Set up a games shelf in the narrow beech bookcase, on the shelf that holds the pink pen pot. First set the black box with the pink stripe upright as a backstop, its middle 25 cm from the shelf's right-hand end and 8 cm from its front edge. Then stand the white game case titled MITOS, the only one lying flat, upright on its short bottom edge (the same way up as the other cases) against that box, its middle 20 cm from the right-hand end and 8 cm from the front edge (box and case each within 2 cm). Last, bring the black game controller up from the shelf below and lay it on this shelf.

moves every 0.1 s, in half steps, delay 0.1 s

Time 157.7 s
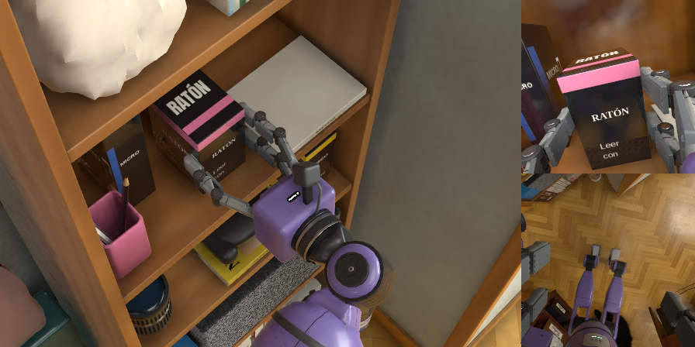C561 R595670346500600500600500497128e677627334 L489731391434509575575500566078e488753276

hold
hold
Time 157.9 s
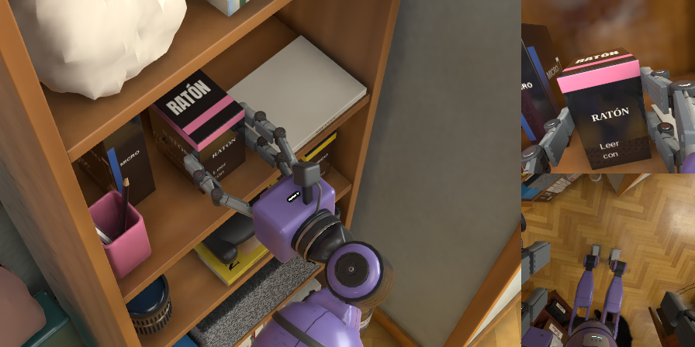C561 R595670346500600500600500497128e677627334 L489731391434509575575500566080e488753276

hold
L505500496
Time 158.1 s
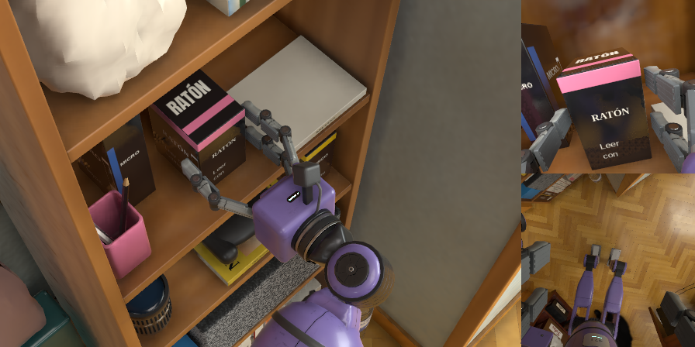C561 R595670346500600500600500497128e677627334 L489731391434509575575500566091e488753276

L529502473494498506500
L555504451488496513469e511510500
